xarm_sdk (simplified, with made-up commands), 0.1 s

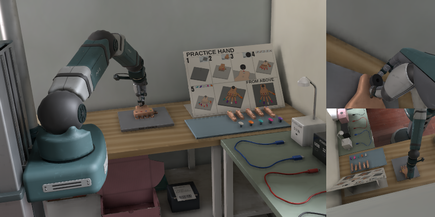R 331 720 56, 0 0 -100, 37 93 1, 13, tips 15 27 124, 15 66 125, 6 45 63. Base. Camera 169 -954 591, 14 94 -32, 98 -17 -6
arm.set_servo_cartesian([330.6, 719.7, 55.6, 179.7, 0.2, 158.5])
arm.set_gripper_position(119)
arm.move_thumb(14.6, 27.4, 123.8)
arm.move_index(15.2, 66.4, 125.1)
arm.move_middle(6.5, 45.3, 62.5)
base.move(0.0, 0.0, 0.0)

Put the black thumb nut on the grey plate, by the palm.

arm.set_servo_cartesian([330.4, 719.7, 55.6, 179.9, 0.1, 158.5])
arm.set_gripper_position(0)
arm.move_thumb(14.6, 30.3, 122.8)
arm.move_index(15.2, 64.5, 124.1)
arm.move_middle(6.5, 44.5, 63.2)
base.move(0.1, 0.0, 0.0)
